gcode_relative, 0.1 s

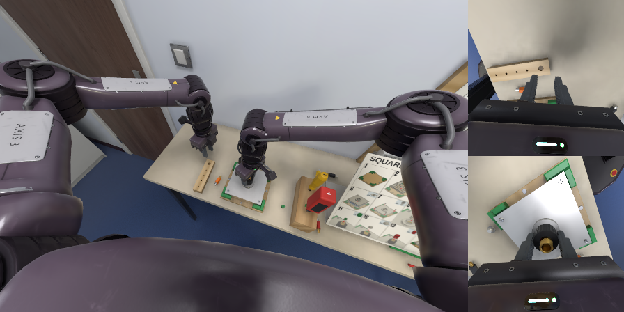R 429 2 70, 0 0 -100, -81 58 0, 41. L 515 189 100, 0 0 -100, 93 -37 0, 30. Base. Camera 130 13 635, 58 9 -81, 16 -99 0

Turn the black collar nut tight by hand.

T1 G91 G1 X-0.3 Y0.8 Z0.4 A0.0 B-0.1 C-11.6 S35.5
